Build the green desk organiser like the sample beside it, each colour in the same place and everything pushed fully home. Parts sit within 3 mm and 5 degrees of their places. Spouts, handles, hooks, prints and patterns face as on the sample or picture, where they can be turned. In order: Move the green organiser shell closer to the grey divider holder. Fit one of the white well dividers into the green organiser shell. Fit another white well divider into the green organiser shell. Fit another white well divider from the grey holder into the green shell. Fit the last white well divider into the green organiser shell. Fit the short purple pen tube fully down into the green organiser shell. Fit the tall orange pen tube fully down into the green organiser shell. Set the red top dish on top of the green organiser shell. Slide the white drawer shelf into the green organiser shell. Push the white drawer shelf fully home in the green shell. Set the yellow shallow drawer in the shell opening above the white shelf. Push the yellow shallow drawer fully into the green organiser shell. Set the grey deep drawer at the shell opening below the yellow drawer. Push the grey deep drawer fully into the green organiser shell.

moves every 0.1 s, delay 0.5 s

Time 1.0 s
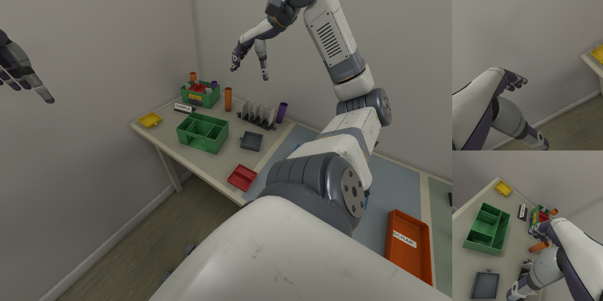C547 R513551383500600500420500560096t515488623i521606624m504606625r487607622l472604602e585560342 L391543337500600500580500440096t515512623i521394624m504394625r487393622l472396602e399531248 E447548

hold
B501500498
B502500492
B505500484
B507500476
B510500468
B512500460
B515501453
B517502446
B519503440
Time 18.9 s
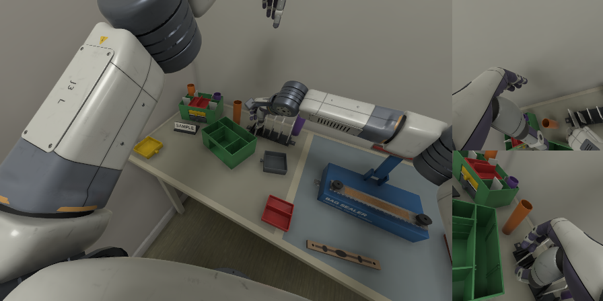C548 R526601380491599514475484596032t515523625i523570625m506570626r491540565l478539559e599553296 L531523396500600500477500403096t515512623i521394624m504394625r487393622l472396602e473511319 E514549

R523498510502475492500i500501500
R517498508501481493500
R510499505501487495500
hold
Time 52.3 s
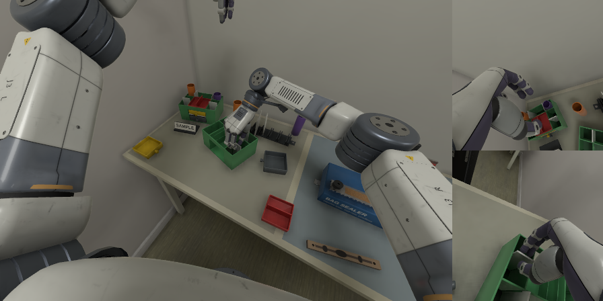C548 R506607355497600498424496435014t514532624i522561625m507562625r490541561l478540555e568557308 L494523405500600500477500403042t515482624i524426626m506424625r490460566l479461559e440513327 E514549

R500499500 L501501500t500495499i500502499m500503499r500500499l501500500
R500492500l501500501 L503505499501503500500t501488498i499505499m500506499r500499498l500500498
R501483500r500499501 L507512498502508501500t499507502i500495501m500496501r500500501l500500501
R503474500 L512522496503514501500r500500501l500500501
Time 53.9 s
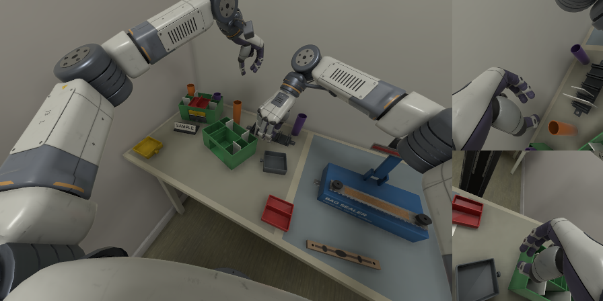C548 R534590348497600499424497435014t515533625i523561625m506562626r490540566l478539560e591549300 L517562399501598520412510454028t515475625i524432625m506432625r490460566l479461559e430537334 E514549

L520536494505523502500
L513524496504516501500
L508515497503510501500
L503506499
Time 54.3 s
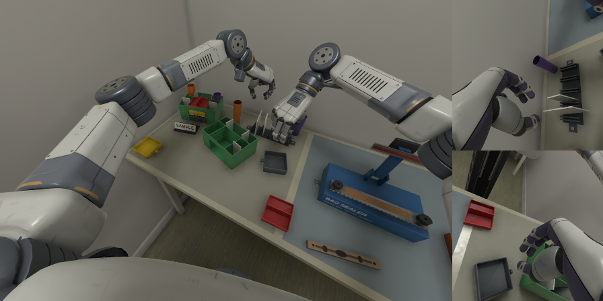C548 R542589346497600498424496435014t515533625i523561625m506562626r490540566l478539560e599549296 L530585396508596528400507503028t515475625i524432625m506432625r490460566l479461559e438552336 E514549

L501502500
L500500500500500500500
hold
L500501500t500493500i500505500m500504500
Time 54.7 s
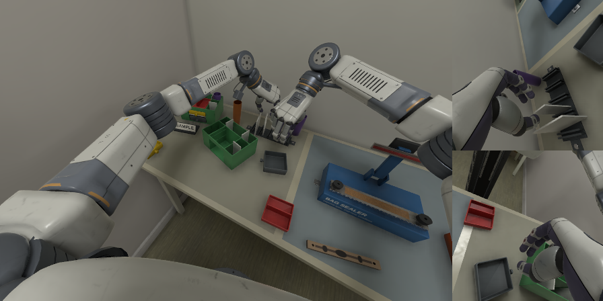C548 R542589346497600498424496435014t515533625i523561625m506562626r490540566l478539560e598549296 L538598393515594530406504533028t515475625i524432625m506432625r490460566l479461559e449561335 E514549

L501504503e503497500
L502509505i500505500m500504500
L503514507t500494500i500505500m500504500
L503518508t500495500i500505500m500504500
L502516507t500495500i500505500m500504500
L502512504t500495500i500505500m500504500
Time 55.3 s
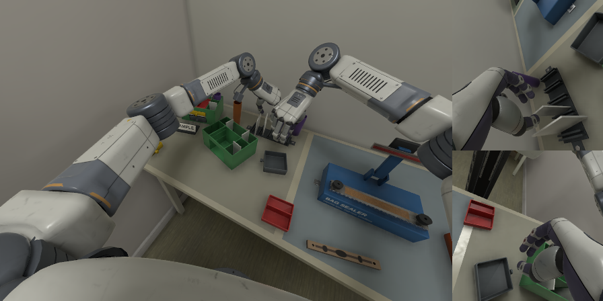C548 R542589346497600498424496435014t515533625i523561625m506562626r490540566l478539560e598549296 L538599393515594531406504535026t515474625i524433625m506432625r490460566l479461559e451562335 E514549

Lt500495500i500505500m500504500
Lt500495500i500505500m500504500
L500500500t500495500i500506500m500504500
Lt500498499i500502500m500505500
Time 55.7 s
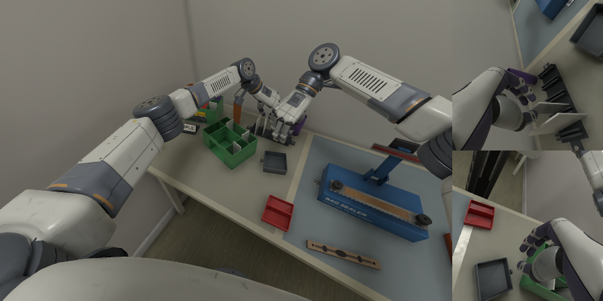C548 R542589346497600498424497435014t515533625i523561625m506562626r490540566l478539560e598549296 L539605396515594531406504535012t515466625i524440625m506438625r490460566l479461559e455563334 E514549

Lt501495498i499502499m500501499
Lt501489496i498504498m500502498r500500498l500500498
Lt502483494i498507497m500504497r500500497
Ll501500497
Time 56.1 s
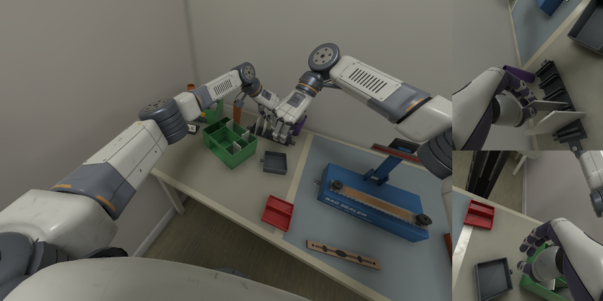C548 R542589346497600498424497435014t515533625i523561625m506562626r490540566l478539560e598549296 L540608397515594531406504535002t515461625i524445626m506442625r490460566l479461559e457564334 E514549

Lm500506497r500500497
Lr500500497l501499498
Ll501500498
Li498508497r500500497l500500498
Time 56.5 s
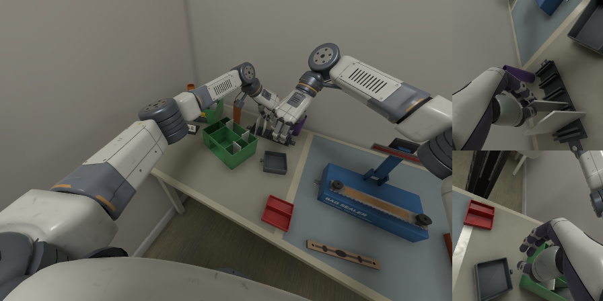C548 R542589346497600498424496435014t515533625i523561625m506562626r490540566l478539560e598549296 L540608397515594531406504535000t515460625i524446626m506444625r490460566l479461559e457564334 E514549

L500498500
L500491500r500500497l500500498
L500481500
L499465500
L497451499500498500500r499499499l500499499
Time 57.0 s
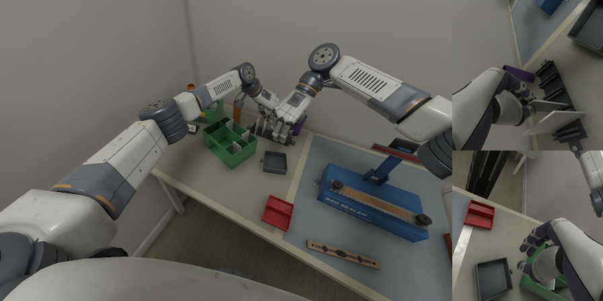C548 R542589346497600498424496435014t515533625i523561625m506562626r490540566l478539560e598549296 L540608397515594531406504535000t515458624i524446626m507444625r490460561l479460555e457565334 E514549

L491441497500494500500e482471504
L483438495500490500500e471470503
L470443492500483499500r500499499l500499499e453472503
L459453489500476498500
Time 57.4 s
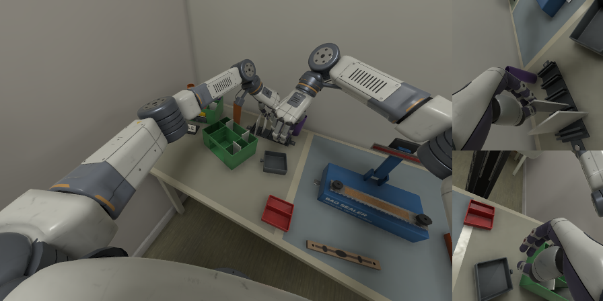C548 R542589346497600498424496435014t515533625i523561625m506562626r490540566l478539560e598549296 L540604397515594531406504535000t515459624i524446626m507444625r491460558l479461553e457563334 E514549

L447470485500469498500
L441486482499465497500r500498499l500499499
L437500481499462497500
L437507481500461497500
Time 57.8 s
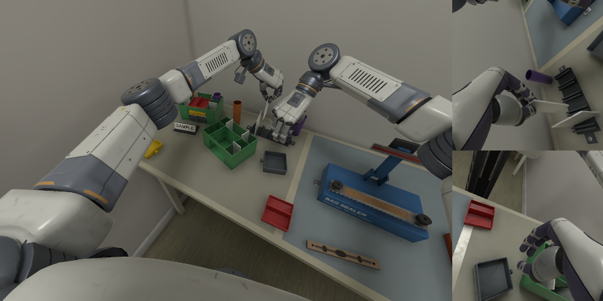C548 R542589346497600498424496435014t515533625i523561625m506562626r490540566l478539560e598550296 L536581396513594533404504527000t515459624i524446626m507444625r490460557l479460552e450552335 E514549

L440511482500463497500
L448514484499467497500
L460523489499475498500e475503486
L474530493499483499500
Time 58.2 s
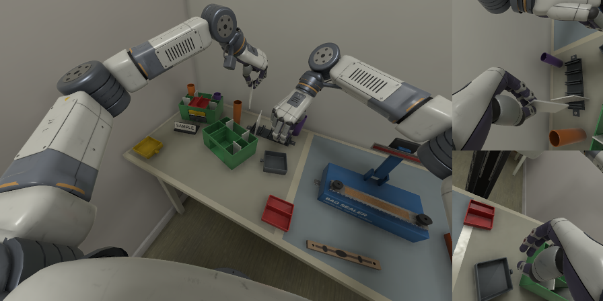C548 R542589346497600498424496435014t515533625i523561625m506562626r490540566l478539560e598549296 L515567390501593536401506486000t515459624i524446626m507444625r490458556l478459551e422544333 E514549

L487529496499491500500
L496523498
L500512500
hold
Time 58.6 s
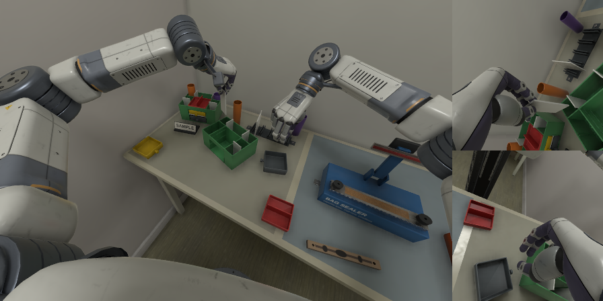C548 R542589346497600498424496435014t515533625i523561625m506562626r490540566l478539560e599549296 L489571383487593533422511438000t515459624i524446626m507444625r490457556l478458551e401544324 E514549

hold
hold
L504504499501499505500
L506508498502498508500
